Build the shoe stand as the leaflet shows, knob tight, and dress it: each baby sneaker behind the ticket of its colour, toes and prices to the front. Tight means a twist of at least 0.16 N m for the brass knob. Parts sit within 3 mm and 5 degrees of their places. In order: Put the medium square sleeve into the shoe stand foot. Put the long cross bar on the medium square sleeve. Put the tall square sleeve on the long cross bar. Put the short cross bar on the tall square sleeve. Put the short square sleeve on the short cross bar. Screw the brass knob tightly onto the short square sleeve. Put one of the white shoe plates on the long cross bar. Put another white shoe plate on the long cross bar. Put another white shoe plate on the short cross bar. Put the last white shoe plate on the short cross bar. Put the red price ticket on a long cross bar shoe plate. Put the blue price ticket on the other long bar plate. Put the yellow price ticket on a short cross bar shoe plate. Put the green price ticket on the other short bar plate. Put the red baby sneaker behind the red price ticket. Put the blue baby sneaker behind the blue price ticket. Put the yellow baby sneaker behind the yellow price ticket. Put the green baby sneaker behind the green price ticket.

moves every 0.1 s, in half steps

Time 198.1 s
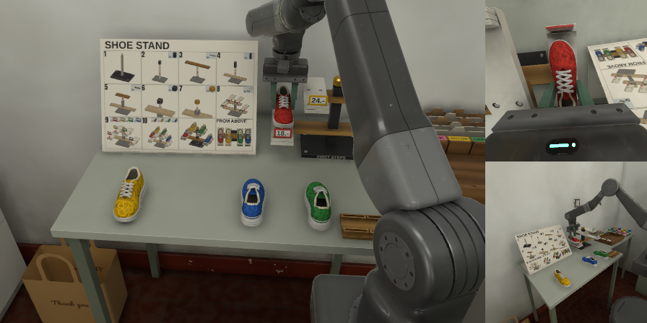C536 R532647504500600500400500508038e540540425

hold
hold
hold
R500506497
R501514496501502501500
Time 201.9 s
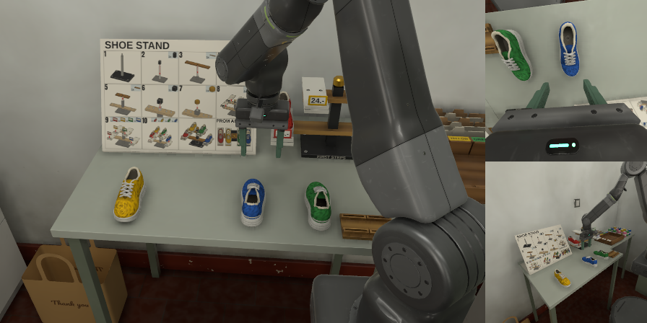C536 R514648449500600501400500509067e533518395

R477532419
R481532433
R488530454
R496526477
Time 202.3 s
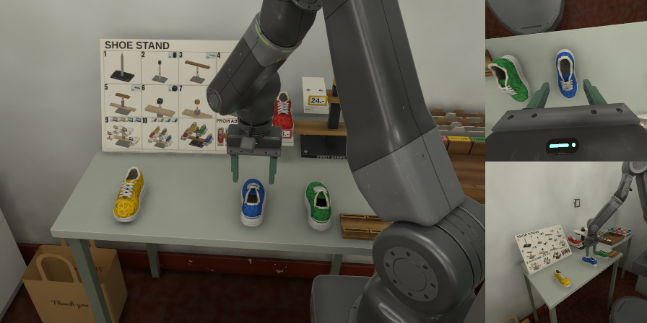C536 R511655437500600501400500509067e528517391

R500518492
hold
hold
hold
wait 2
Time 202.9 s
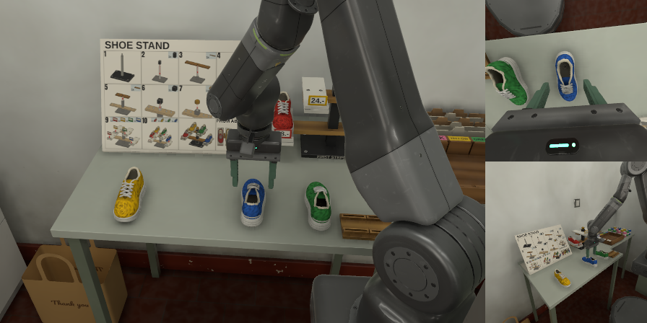C536 R511657436500600500400500509067e526519392

R503510500501500501497
R503524500
R503540500500498500500
R503548500
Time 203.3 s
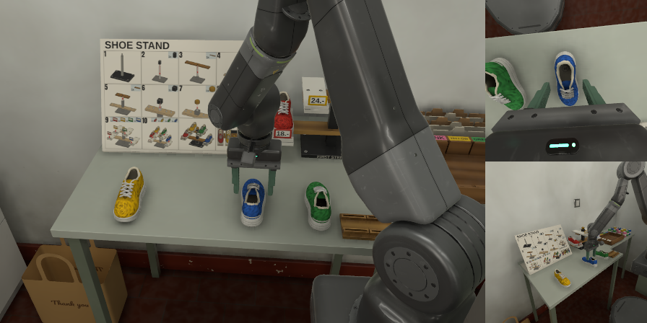C536 R511664437500600501400500508064e524522395

R503546500
R501536499
R501524499
R501514499
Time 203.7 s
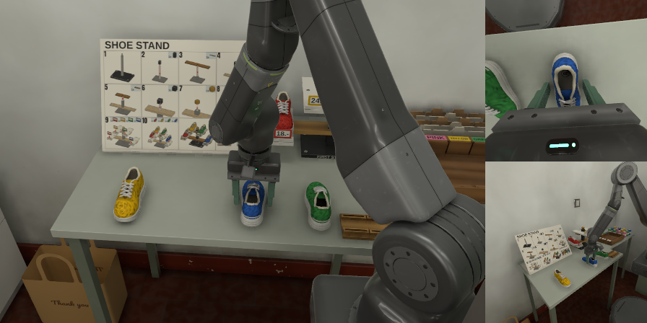C536 R511671437500600501400500508064e520527400

R501506499
hold
hold
R501498499500500500496
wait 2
